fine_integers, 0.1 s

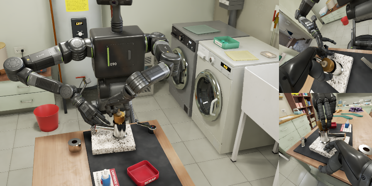R 363 -146 58, -4 67 -74, 100 9 4, 58, tips 15 11 124, 24 83 126, 7 83 125, -10 40 66, -21 39 60. L 477 -97 146, -1 0 -100, 72 70 0, 61, tips 15 -9 124, 24 -84 125, 6 -85 125, -10 -40 66, -22 -39 59. Base. Camera 1572 -306 850, -85 24 -47, 27 96 0
36286,-14591,5784,-16916,-18816,-6941,5769,1498,1056,12441,2379,8330,12554,651,8320,12526,-999,4043,6615,-2137,3921,5958,47731,-9692,14584,-12243,-28872,38,6108,1495,-863,12412,2383,-8446,12497,593,-8496,12537,-1015,-4034,6576,-2160,-3869,5939,0,0,0

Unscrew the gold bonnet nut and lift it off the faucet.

36189,-14785,4746,-17090,-18578,-6534,6015,1505,1051,12442,2386,8287,12554,209,8781,12768,-1004,4043,6674,-2070,3928,5954,47860,-9710,14661,-16146,-26968,-19,4982,1495,-1394,12411,2383,-7803,12497,593,-7964,12539,-1017,-4034,6591,-2089,-3899,5855,0,-2,3
